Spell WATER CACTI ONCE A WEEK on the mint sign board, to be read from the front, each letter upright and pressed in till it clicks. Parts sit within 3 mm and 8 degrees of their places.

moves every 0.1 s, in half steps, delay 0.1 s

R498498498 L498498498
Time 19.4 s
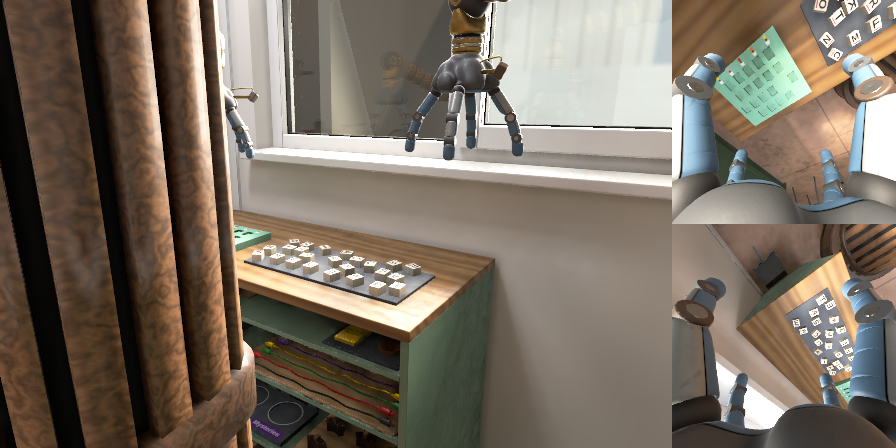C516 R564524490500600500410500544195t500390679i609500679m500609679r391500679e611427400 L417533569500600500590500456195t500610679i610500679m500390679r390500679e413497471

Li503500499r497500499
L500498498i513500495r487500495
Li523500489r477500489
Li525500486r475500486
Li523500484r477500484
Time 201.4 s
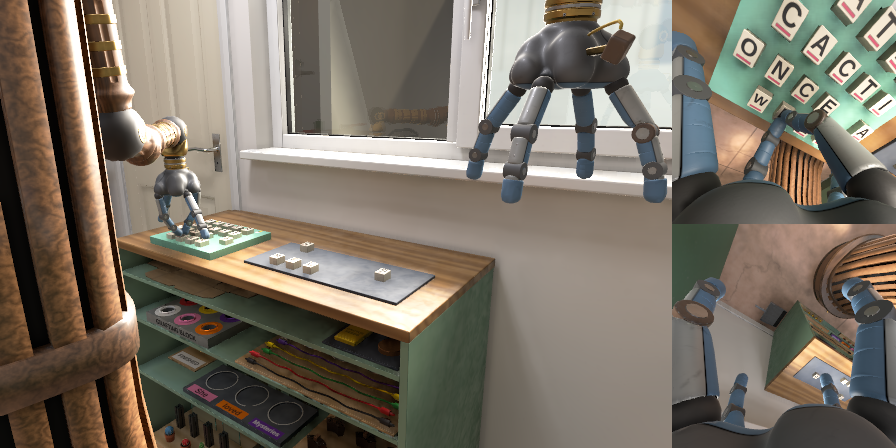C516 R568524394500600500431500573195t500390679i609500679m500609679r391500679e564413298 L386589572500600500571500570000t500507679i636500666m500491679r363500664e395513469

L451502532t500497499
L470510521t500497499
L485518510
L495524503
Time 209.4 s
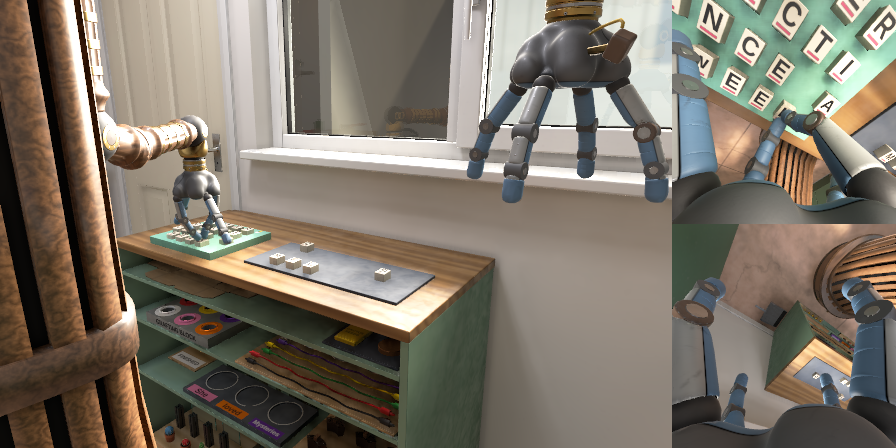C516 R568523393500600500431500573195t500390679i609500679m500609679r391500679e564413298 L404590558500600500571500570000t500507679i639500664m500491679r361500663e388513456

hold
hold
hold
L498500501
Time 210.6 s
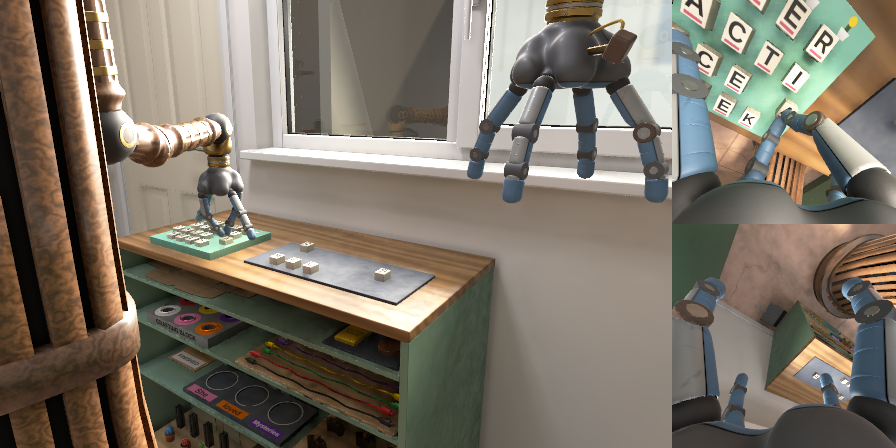C516 R569524394500600500431500573195t500390679i609500679m500609679r391500679e564413298 L420588562500600500571501570000t500507679i639500663m500491680r361500663e393513462

L499526503
L497520499
hold
hold
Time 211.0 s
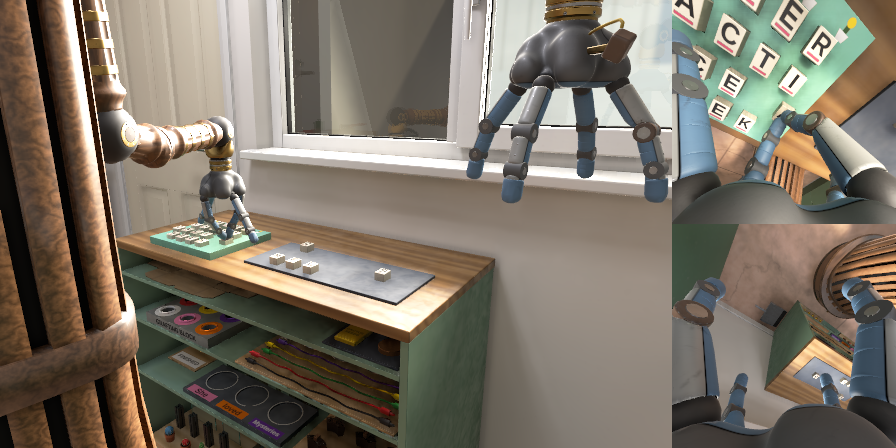C516 R568523393500600500431500573195t500390679i609500679m500609679r391500679e564413298 L420590563500600500571500570000t500507679i639500663m500491679r361500663e394513462

hold
L496498497
L496482502
L503480526
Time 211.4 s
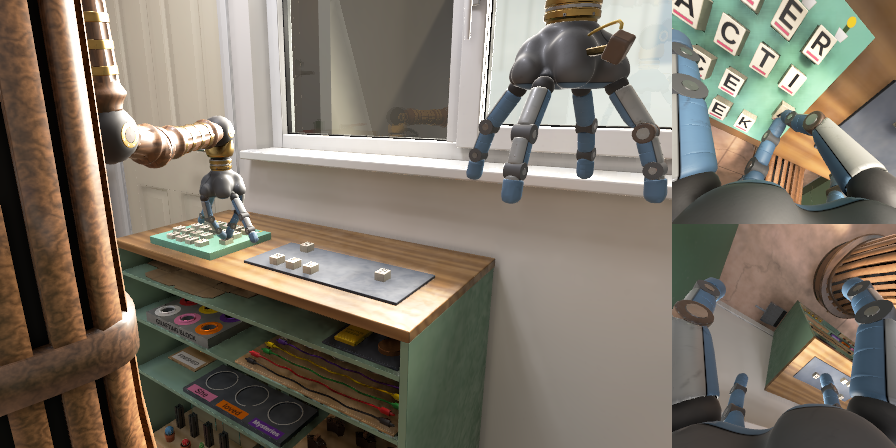C516 R568524394500600500431500573195t500390679i609500679m500609679r391500679e564413298 L420589563500600500571500570000t500507679i639500663m500491680r361500663e394513462

L508490548
L509496554
L508498548
L504506532
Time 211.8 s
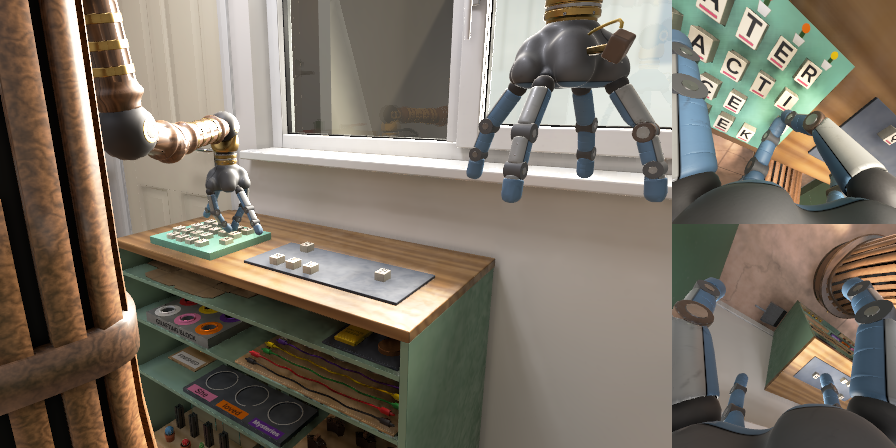C516 R569523394500600500431500573195t500390679i609500679m500609679r391500679e564413298 L423587573500600499571500570000t500507679i639500663m500491680r361500663e400513470

L502514515
L498520505
L496524502
L497520499
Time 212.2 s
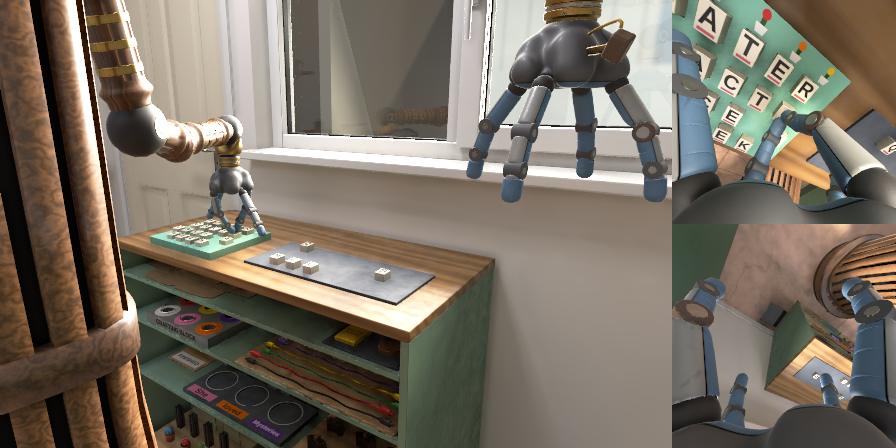C516 R568523394500600500431500573195t500390679i609500679m500609679r391500679e564413298 L424590576500600500571500570000t500507679i639500663m499492679r361500663e403512474

L496520497
hold
hold
L496498497
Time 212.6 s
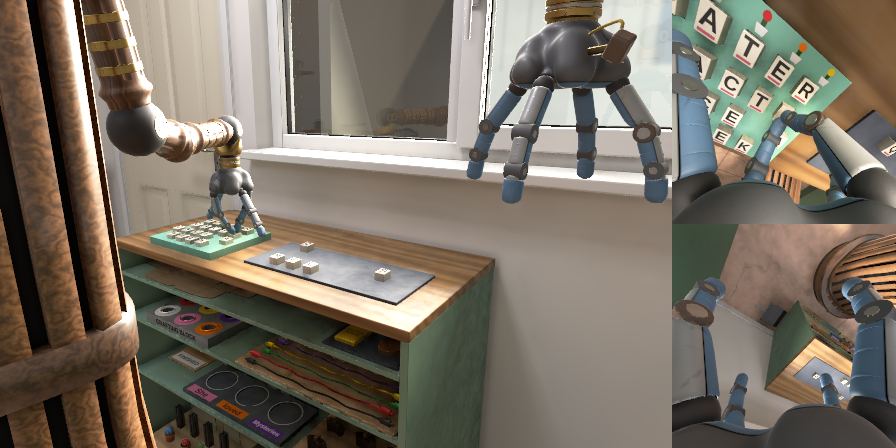C516 R568524394500600500431500573195t500390679i609500679m500609679r391500679e564413298 L423590576500600500571500570000t500506679i639500663m499492679r361500663e404511475

L492482502
L469480519
L449490533
L456502529
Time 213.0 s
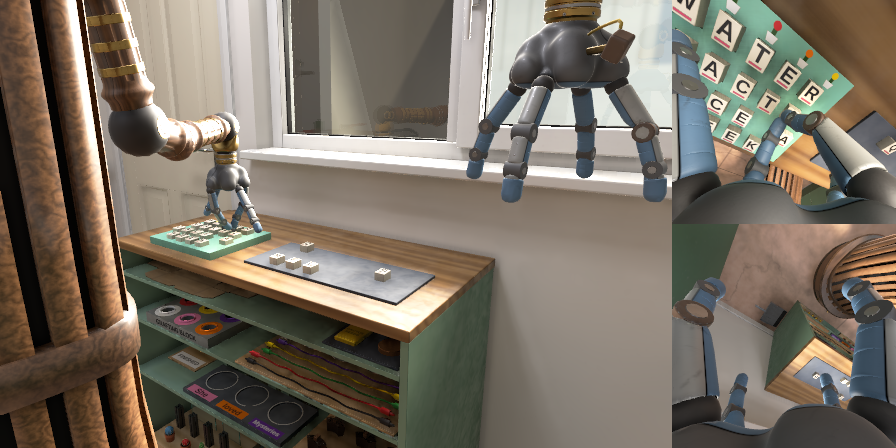C516 R569523394500600500431500573195t500390679i609500679m500609679r391500679e564413298 L419587579500600500571500570000t500507679i640500663m500491680r361500663e404511475

L473512517
L488522507
L496526502
L499520498
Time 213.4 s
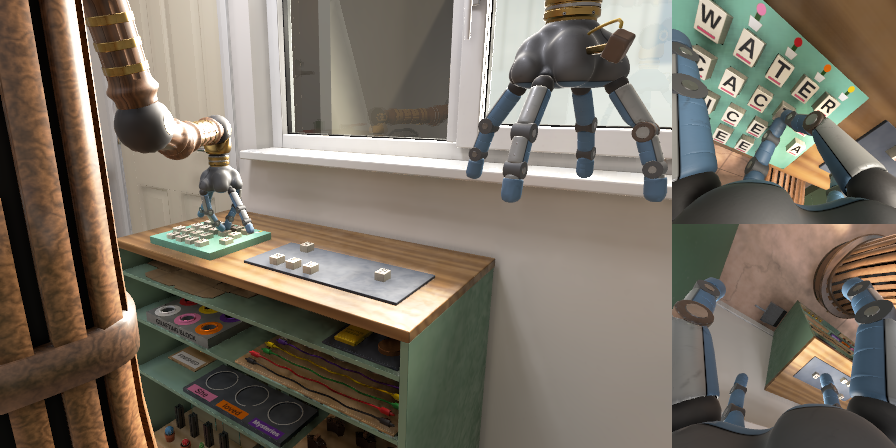C516 R568523394500600500431500573195t500390679i609500679m500609679r391500679e564413298 L414590583500600500571500570000t500507679i640500663m499491679r361500663e405510480

hold
hold
hold
L497498499
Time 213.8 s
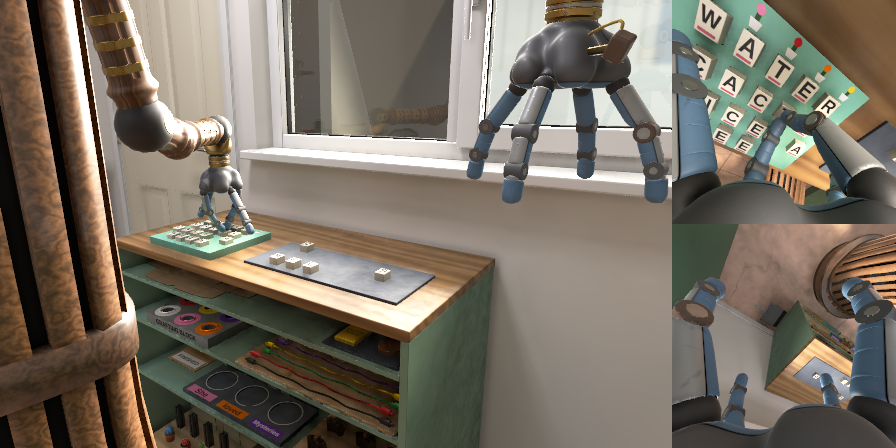C516 R568524394500600500431500573195t500390679i609500679m500609679r391500679e564413298 L414590583500600500571500570000t500507679i640500663m499491679r361500663e405510480

L492482502
L471480518
L449490533
L456504529
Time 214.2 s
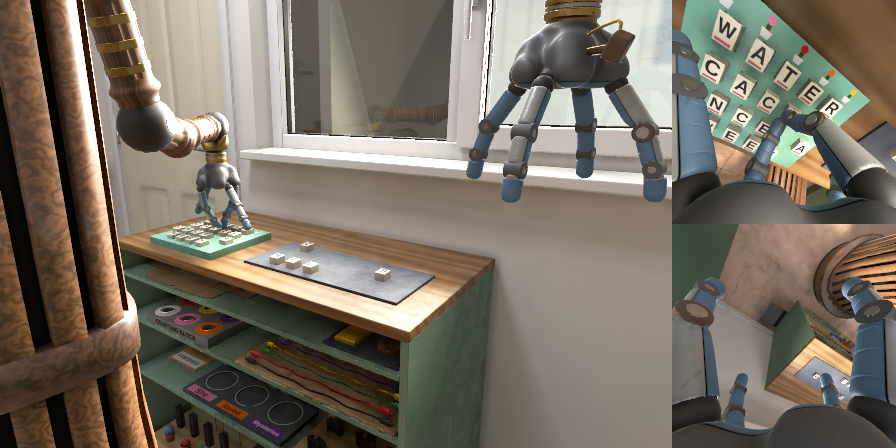C516 R569523394500600500431500573195t500390679i609500679m500609679r391500679e564413298 L410587586500600500571500570000t500507679i640500663m499491680r361500663e405510481

L474512519
L488520507
L496524502
L499520498
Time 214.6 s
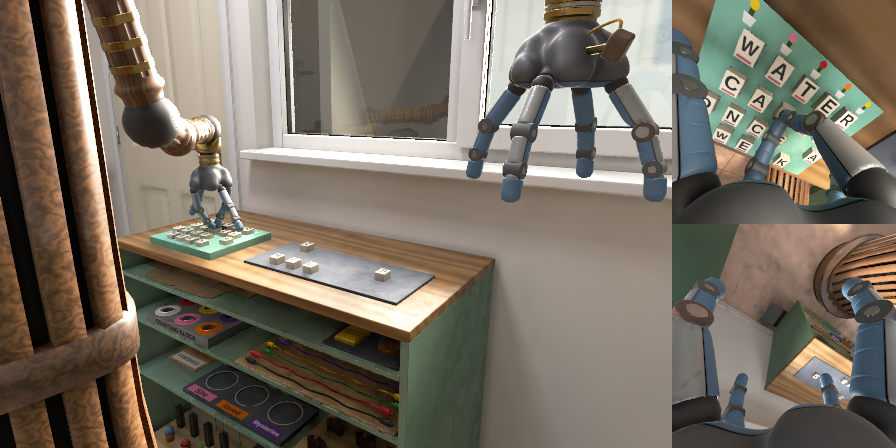C516 R568523394500600500431500573195t500390679i609500679m500609679r391500679e564413298 L406590589500600500571500570000t500507679i640500663m499492679r361500663e406509486

L498520496
hold
hold
L498498496
